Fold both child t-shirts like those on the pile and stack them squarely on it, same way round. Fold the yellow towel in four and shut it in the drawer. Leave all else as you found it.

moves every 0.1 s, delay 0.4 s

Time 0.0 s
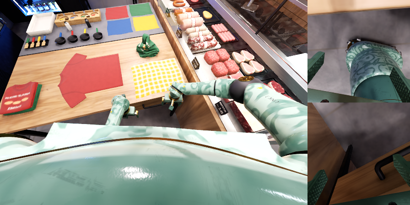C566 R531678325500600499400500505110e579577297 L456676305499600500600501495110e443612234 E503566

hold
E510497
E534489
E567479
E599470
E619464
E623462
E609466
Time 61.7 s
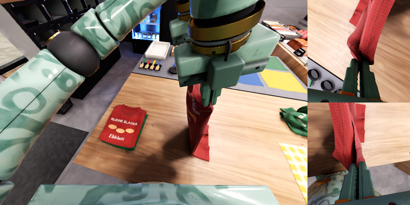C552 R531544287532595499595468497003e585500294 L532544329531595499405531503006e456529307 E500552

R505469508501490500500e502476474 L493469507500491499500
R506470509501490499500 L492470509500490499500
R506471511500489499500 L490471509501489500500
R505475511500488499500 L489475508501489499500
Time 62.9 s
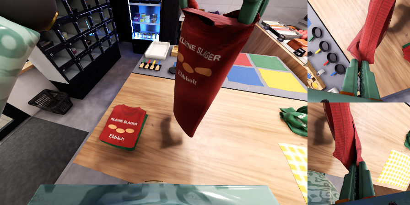C552 R536511301533593516584463539003e585474268 L519511339533593515415536461006e452503300 E500552

R481496517503490496500e481501509 L470496509503490496500
R480497517503490496500 L469496509503490496500
R479497517504489496500 L468497507503490496500
R479497517504489496500 L468498506503490497500
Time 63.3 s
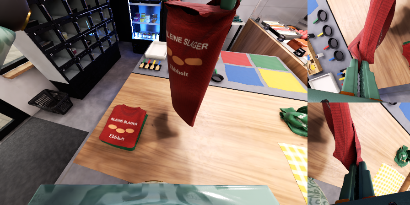C552 R530508309536590525574457551003e578472269 L507509344535590525426543449006e439504301 E500552

R478498516504490497500 L469498506503490497500
R478500516504489497500 L469498506503489497500
R477500517504488497500 L468499505503489498500
R477499517504489498500 L467499503504489498500
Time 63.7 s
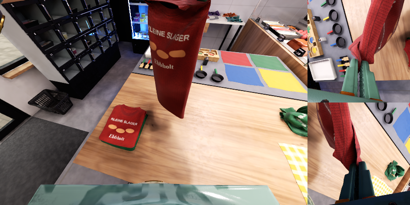C552 R521507317536586535562450560003e569472272 L493508348536586535438550440006e426506301 E500552

R476500516504489498500 L467499503504489498500
R476500516504488498500 L468500503503489498500
R475500517504488498500 L468500503503488498500
R474500518504488498500 L468500502503488499500
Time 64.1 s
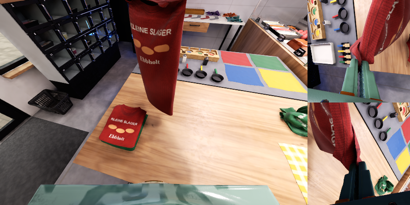C552 R511506325534583545549444567003e561473274 L478507350533583545451556434006e413509299 E500552

R473500517504488498500 L466500502504489499500e481506491
R472500516504489499500 L466499501504489499500e480509490
R472500516504489500500 L468499501503489499500
R477500513504491500500 L474499501503491499500
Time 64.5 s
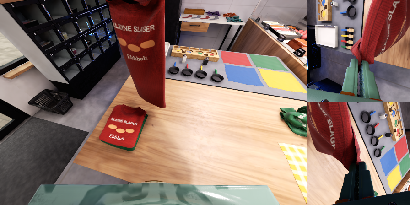C552 R501506332528579555535439571003e553475277 L464507352527579555465562429006e402511294 E500552

R483500508503493500500 L482500500502494500500
R491500504 L491499500
hold
hold
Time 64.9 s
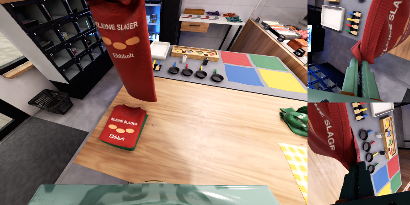C552 R489507340520575563522434572003e546478280 L449507353519575563479566428005e394514290 E500552

hold
R500500499
hold
L500499499
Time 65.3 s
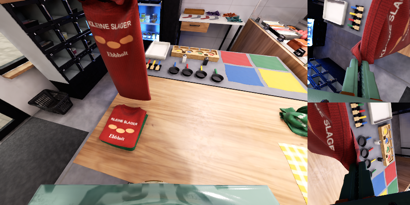C552 R485507342517574565518433572003e543480281 L446507353517574565481567428005e391515288 E500552

hold
hold
L500499499
hold
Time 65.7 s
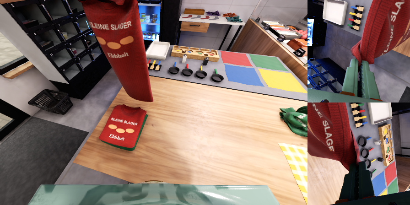C552 R485507342517574565519433572003e543480281 L446507353517574565481567428005e391515288 E500552

hold
hold
hold
hold
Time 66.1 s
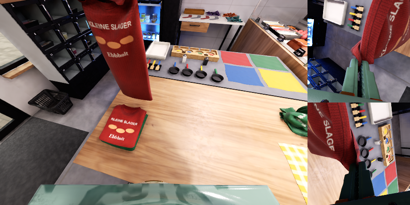C552 R485507342517574565519433572003e543480281 L446507353517574565481567428005e391515288 E500552

hold
hold
hold
hold
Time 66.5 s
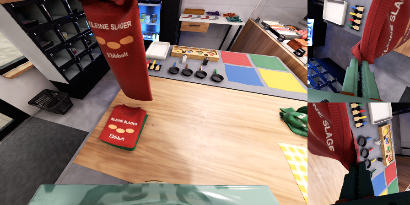C552 R485507342517574565519433572003e543480281 L446507353517574565481567428005e391515288 E500552

hold
hold
hold
hold
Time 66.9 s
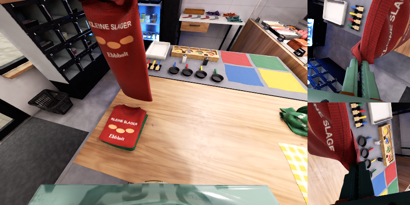C552 R485507342517574565519433572003e543480281 L446507353517574565481567428005e391515288 E500552

hold
hold
hold
hold
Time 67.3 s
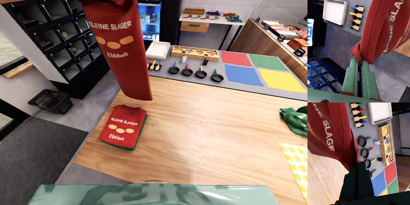C552 R485507342517574565519433572003e543480281 L446507353517574565481567428005e391515288 E500552

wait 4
R500501498498500500500 L499501497497499500500
R499502497495500501500 L499502495495499501500
R499504495491500502500 L498503494492500502500
R498506494488500503500 L497505493489500503500
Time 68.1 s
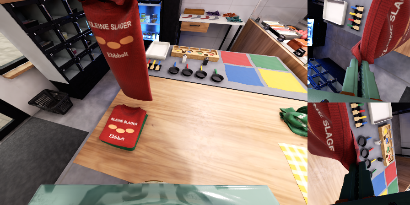C552 R485507342517574565519433572003e543480281 L446507353517574565481567428005e391515288 E500552

R497506494488500503500 L496506492488500503500
R497506493488500503500 L497506492487500503500
R497506492487500503500 L497506492487500504500
R497506493487500504500 L496505492488499504500
